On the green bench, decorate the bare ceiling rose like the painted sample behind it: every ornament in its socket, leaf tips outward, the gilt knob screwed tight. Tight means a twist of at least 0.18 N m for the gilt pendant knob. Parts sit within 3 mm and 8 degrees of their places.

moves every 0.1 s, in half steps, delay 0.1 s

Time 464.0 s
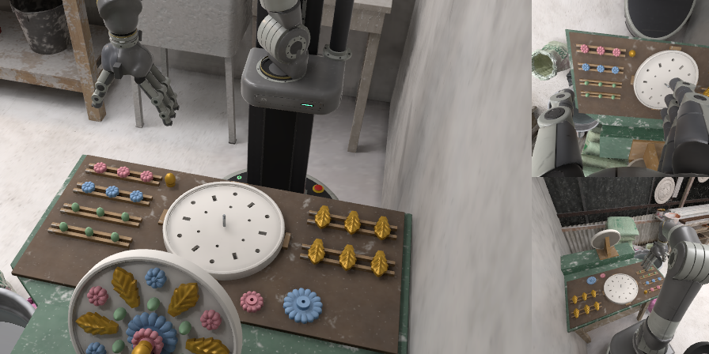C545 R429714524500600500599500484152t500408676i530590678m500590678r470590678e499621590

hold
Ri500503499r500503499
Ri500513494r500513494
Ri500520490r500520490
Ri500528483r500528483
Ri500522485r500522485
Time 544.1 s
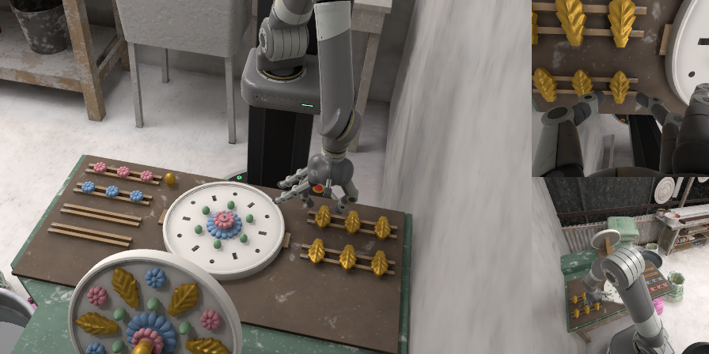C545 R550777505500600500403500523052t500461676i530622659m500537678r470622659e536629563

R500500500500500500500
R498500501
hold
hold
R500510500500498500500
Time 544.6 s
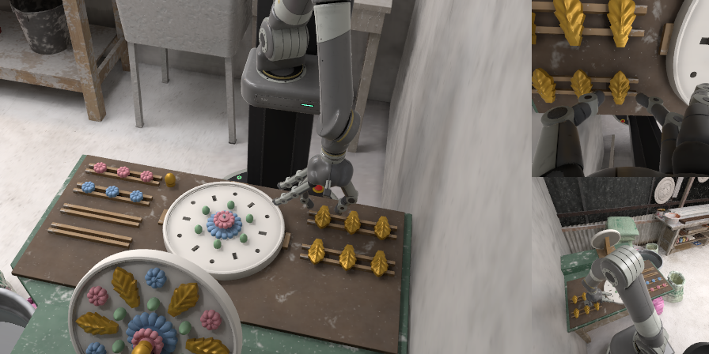C545 R550777505500600500403500523052t500461676i530622659m500537678r470622659e536629563

R502522499500496500500
R502530499
R500532500500498500500e499514473
R498526501
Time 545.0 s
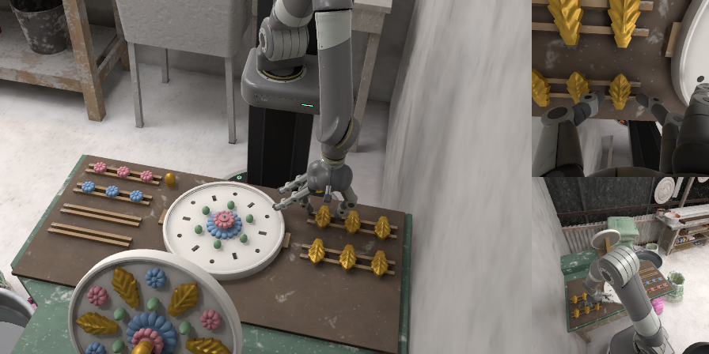C545 R550783505500600500402500521052t500461676i530622659m500537678r470622659e536632558

R499518498
R500510500
hold
hold
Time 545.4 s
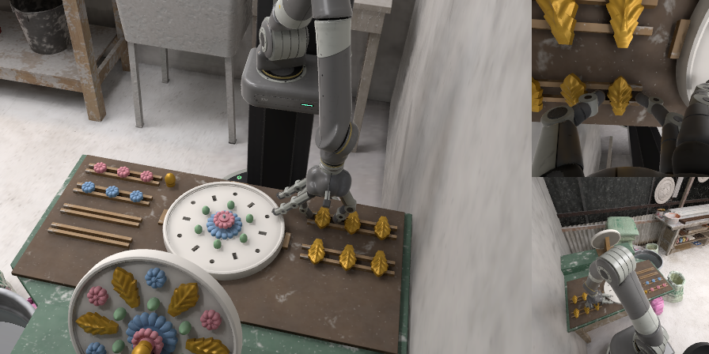C545 R550786504500600500402500521052t500461676i530622659m500537678r470622659e537633556

hold
Rt500504500i500503497m500495500r500503497
Rt500512500m500488500
Rt500512500m500488500
R502500499t500512500i500503497m500488500r500503497
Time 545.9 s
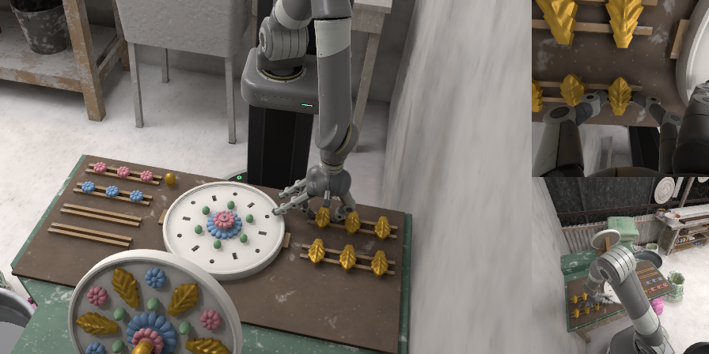C545 R550786504500600500402500521039t500468676i530622660m500530679r470622660e537633556

Rt500501499m500496498
Rt500504498i500500499m500489496r500500499
Rt500507497i500496503m500484494r500496503
Rt500509497i500493505r500493505
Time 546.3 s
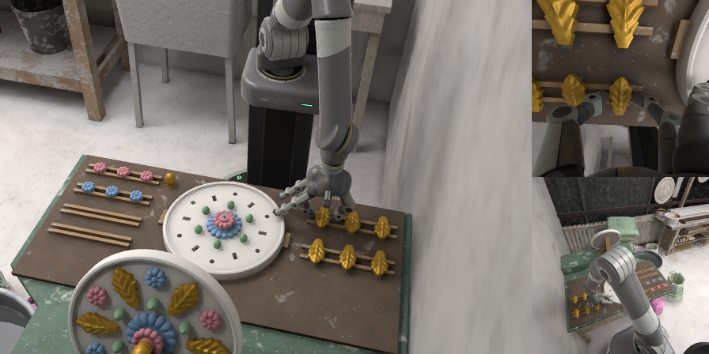C545 R550786504500600500402500521037t500468676i530617663m500529678r470617663e537633556

Rt500511497i500494505m500484495r500494505
R500500500i500494504r500496502
R500498500i500495504r500499501
R500486500r500498501
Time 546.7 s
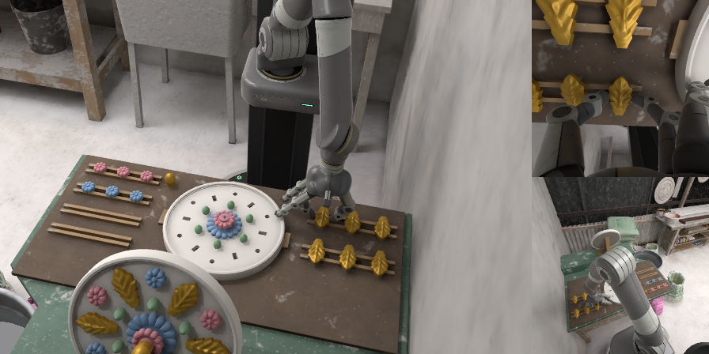C545 R550785504499600500402499521037t500468676i530613667m500528678r470609669e537633556

R500468500i500493505r500494503
R496448500499492498500i500496503r500496503
R488440502500482500500i500499501r500495503
R472460506500458500500
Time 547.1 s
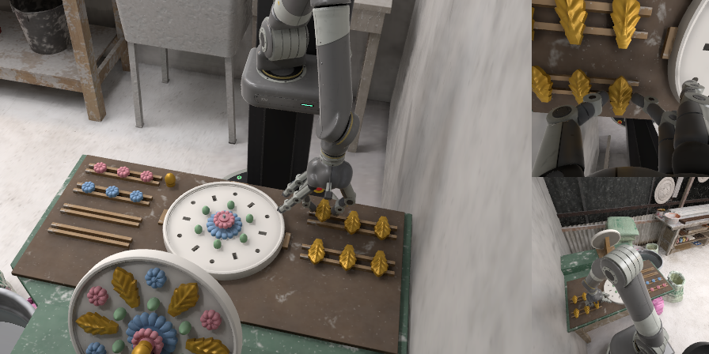C545 R549775504500600499401500514037t500468676i530607671m500528678r470606672e534628564

R457488509502432499500r500502499
R447500511503418501500
R444500510500414500500
R442498511500412500500
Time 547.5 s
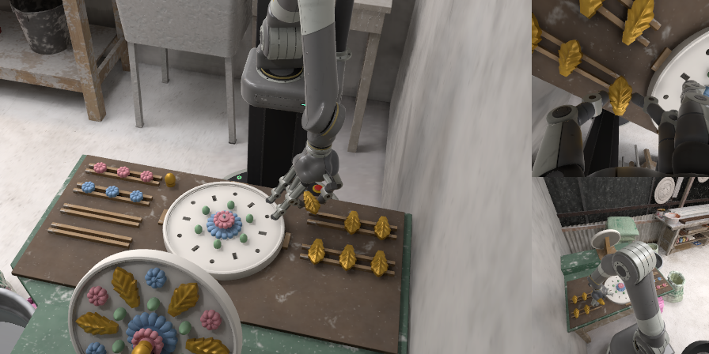C545 R536774507500600500414500448037t500468676i530608670m500528678r470605672e525626566

R442500511500412500500
R444500510500414500500
R444500510501416502500
R444500510501414502500
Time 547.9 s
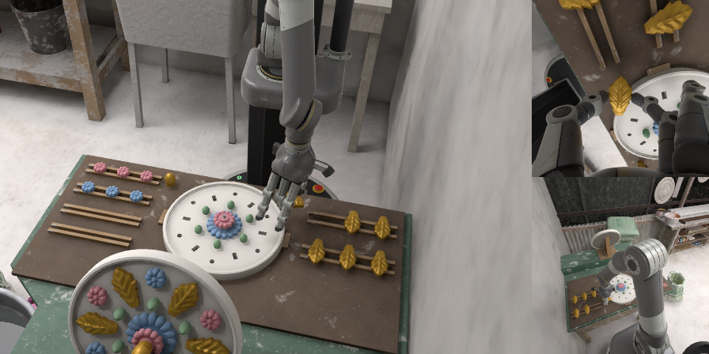C545 R523774509500600500466500406037t500468676i530608670m500528678r470606672e517625568

R445500512502414499500
R445500512502414499500
R444500510500414500500
R444500510500414500500
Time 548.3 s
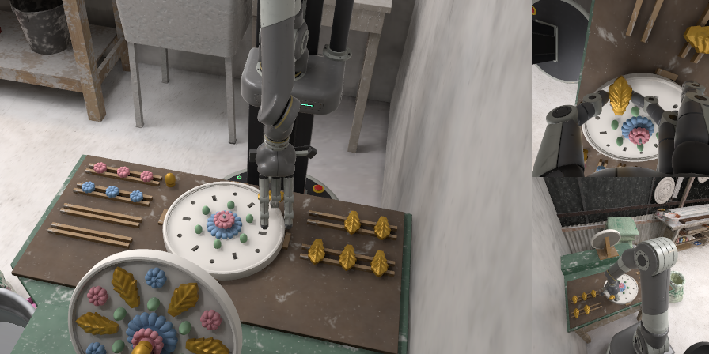C545 R513774512501600500524500403037t500468676i530608670m500528678r470606672e509625570

R447500511501418502500
R455502509501430502500
R469508506500448500500e468504504
R483516502500472500500
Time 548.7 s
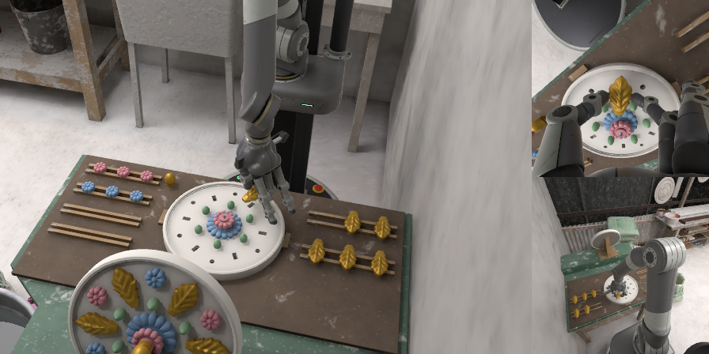C545 R503774514500600500571500429037t500468676i530608670m500528678r470606672e502626572

R492520502500490500500
R500512500
hold
hold
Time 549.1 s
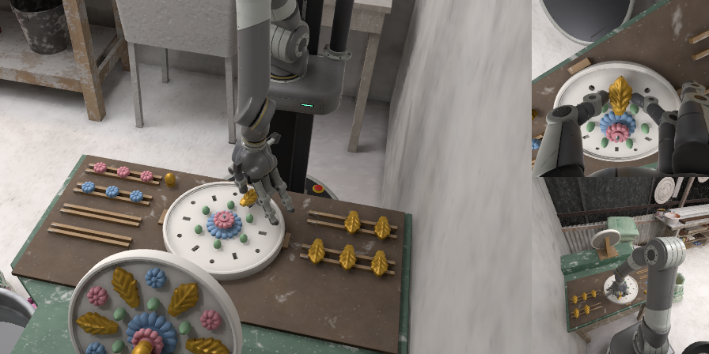C545 R502777514500600500574500432037t500468676i530608670m500528678r470606672e500627570

hold
R498508501500498500500
R498516501500496500500
R500520500500496500500
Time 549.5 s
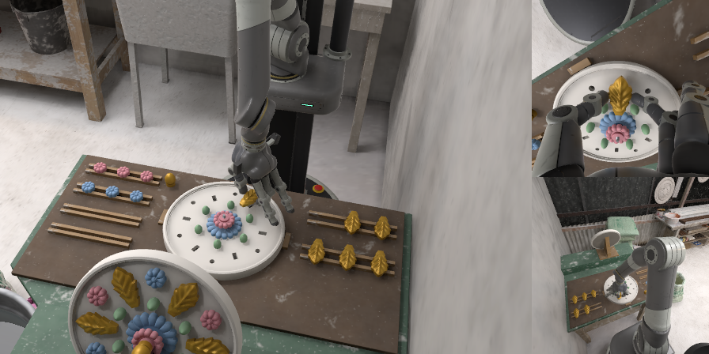C545 R502779514500600500575500434037t500468676i530608670m500528678r470606672e499628569

R500522500
R500518500
R500512500
R500506500
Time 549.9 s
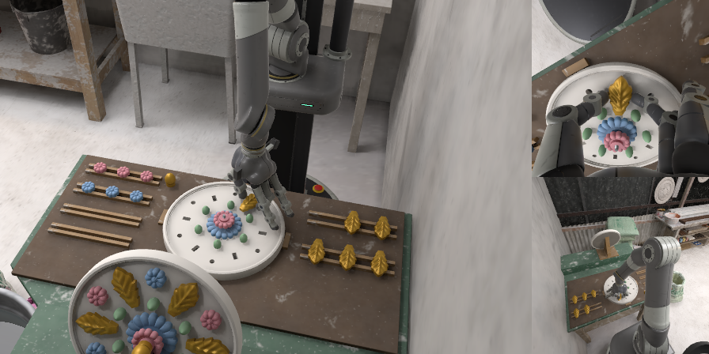C545 R502783514500600500575500434037t500468676i530608670m500528678r470606672e498630565

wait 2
Rt500508498m500489497r500501499
R500502500500502500500t500503499m500496499r500501500
Rt500499500m500501500
Rt500498500m500502500r500501499
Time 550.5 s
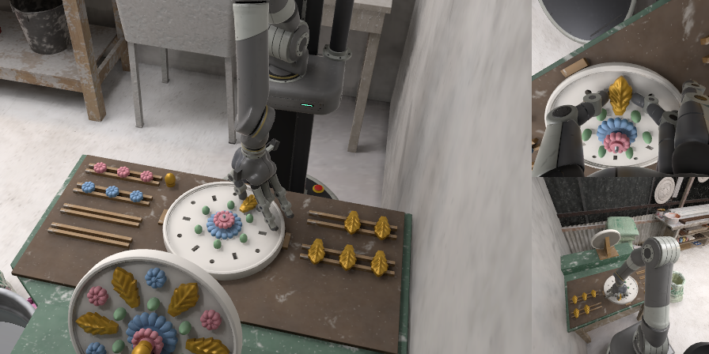C545 R502783514500600500575500434038t500468676i530608670m500529678r470605672e498630565

Rt500496500m500503500
R500498500t500495500m500504500r500499501
R500484500t500493500i500508494m500507500r500509494
R500468500t500495500r500513491
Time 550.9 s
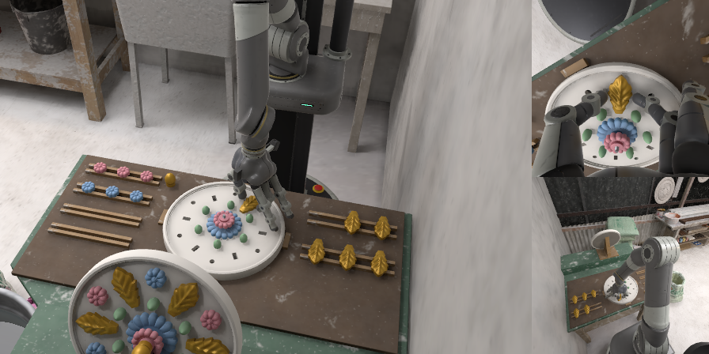C545 R502782514500600500575500434047t500463676i530609669m500534678r470608670e499629566

R506456499500508500500t500497500i500509493m500503500r500513490
R517456498500520500500t500499500i500510492r500507494
R539474492500544500500i500509493r500505496
R561492487500568500500r500505496
